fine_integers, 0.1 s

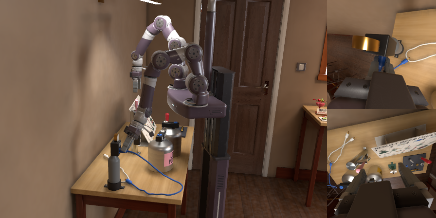R 296 -354 398, 0 0 -100, -32 -95 0, 94. L 428 230 217, 49 32 -81, -29 -82 -50, 19. Base. Camera 548 1717 865, -20 -94 -28, -98 20 3
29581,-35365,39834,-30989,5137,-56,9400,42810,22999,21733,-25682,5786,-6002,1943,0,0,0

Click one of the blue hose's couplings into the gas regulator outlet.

29848,-35445,39744,-30984,5136,-33,9400,43215,22947,21707,-25648,5943,-6233,0,-2,1,0
